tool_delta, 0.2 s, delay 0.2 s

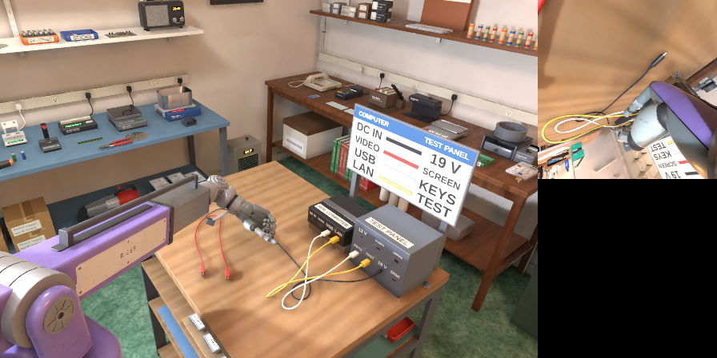R 21 743 914, 61 13 -78, 53 67 52, 7, tips 15 29 122, 16 66 123, 7 36 87, -8 31 78, -18 32 70. Base. Camera 825, 1 50 86, 100 -2 0

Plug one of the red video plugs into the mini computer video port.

R545457488510544550499t500500500i500501500m500500500r500499499l500500500 B500500500
